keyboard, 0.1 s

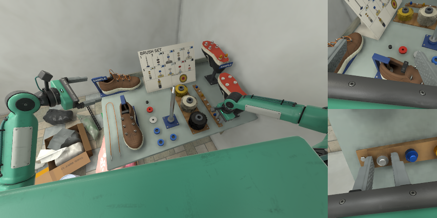R 364 736 405, 0 100 1, -33 -1 94, 28. L -316 412 376, 60 44 67, 61 29 -74, 110. Base. Camera 765, 0 83 55, 100 0 0

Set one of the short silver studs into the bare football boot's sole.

R> x28
